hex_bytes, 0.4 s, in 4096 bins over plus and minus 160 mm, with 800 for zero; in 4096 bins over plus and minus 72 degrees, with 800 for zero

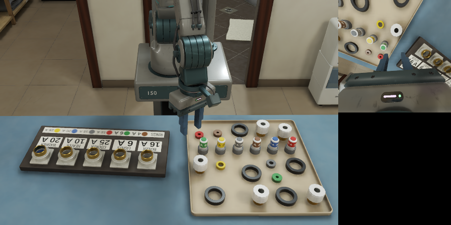R 51 597 662, -1 100 -1, -83 -1 -56, 35. Base. Camera 710, -1 64 77, 100 1 0

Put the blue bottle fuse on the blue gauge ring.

A853DF8068017FF7AFADB800800800
